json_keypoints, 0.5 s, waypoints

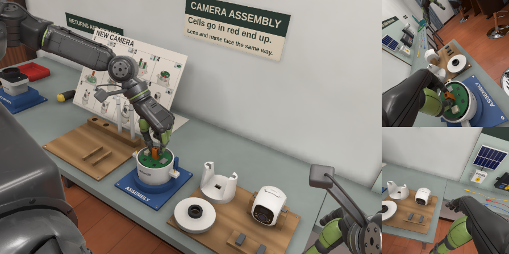R 416 -304 183, -4 37 -93, 100 4 -3, 96, tips 15 -12 123, 21 106 124, 4 106 125, -13 107 122, -28 104 102. L 437 135 105, 1 -3 -100, -25 97 -3, 3, tips 16 -35 124, 16 -61 125, 7 -45 62, -10 -43 56, -22 -42 51. Base. Camera 26 -361 608, 61 56 -55, 71 -70 7
{"right": {"points": [420.7, -348.8, 293.7, 357.9, -306.5, 184.0, 473.7, -301.3, 181.1], "thumb": [14.9, -12.0, 123.1], "index": [21.1, 105.6, 124.2], "middle": [4.0, 106.3, 125.3], "ring": [-12.5, 106.7, 121.6], "little": [-28.1, 104.4, 102.2]}, "left": {"points": [435.6, 139.1, 225.3, 433.9, 146.4, 104.9, 439.5, 124.1, 105.7], "thumb": [15.7, -34.8, 123.9], "index": [15.9, -60.7, 125.2], "middle": [6.6, -44.9, 62.3], "ring": [-10.1, -42.7, 56.1], "little": [-22.1, -42.2, 51.2]}, "base": [0.0, 0.0, 0.000]}

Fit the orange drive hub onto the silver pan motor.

{"right": {"points": [438.7, -141.7, 276.0, 362.8, -119.5, 168.7, 474.6, -90.0, 158.5]}, "left": {"points": [435.7, 139.7, 225.2, 434.3, 145.5, 104.9, 439.2, 126.2, 105.6], "thumb": [16.3, -46.6, 120.6], "index": [17.5, -49.5, 121.0], "middle": [6.6, -44.9, 62.2], "ring": [-10.5, -42.2, 55.9], "little": [-21.5, -41.7, 51.1]}, "base": [0.1, 0.1, 0.000]}
